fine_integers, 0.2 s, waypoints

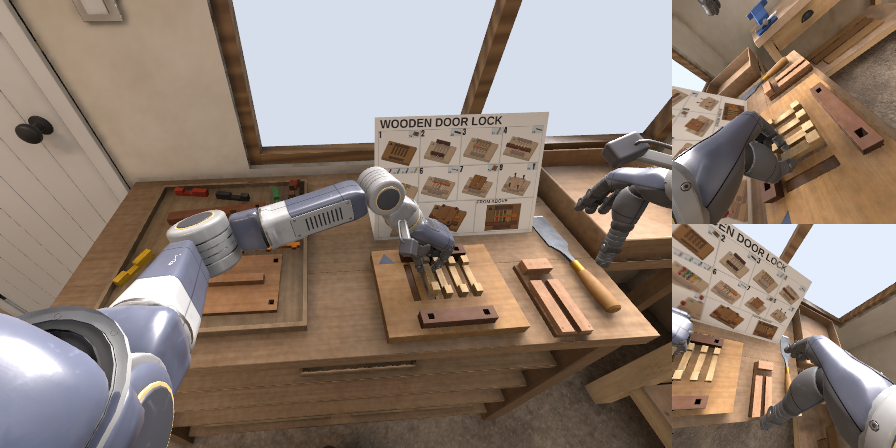R 530 -241 249, 0 0 -100, 100 0 0, 96, tips 15 -12 123, 21 106 124, 4 106 125, -13 107 122, -28 104 102. L 533 -34 57, -1 -6 -100, -41 91 -5, 3, tips 15 -33 125, 16 -58 126, 6 -45 63, -10 -43 56, -22 -42 51. Base. Head 20 45. Camera 111 26 571, 66 24 -71, 34 -94 0
53023,-24076,24942,-22202,-22205,11,9600,1494,-1203,12306,2112,10564,12424,394,10632,12533,-1255,10668,12163,-2814,10436,10223,53329,-3369,5733,6510,-30467,804,350,1508,-3306,12462,1594,-5804,12596,621,-4508,6317,-1006,-4315,5575,-2200,-4221,5073,0,0,0,3424,7878

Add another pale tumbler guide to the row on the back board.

53021,-24074,24942,-22207,-22210,19,9600,1492,-1201,12307,2112,10562,12425,393,10631,12533,-1256,10666,12164,-2815,10434,10224,53319,-3347,5604,6585,-30484,655,28,1615,-4401,12171,1776,-4756,12294,615,-4451,6329,-1039,-4257,5597,-2145,-4171,5107,5,-16,2,3419,7877
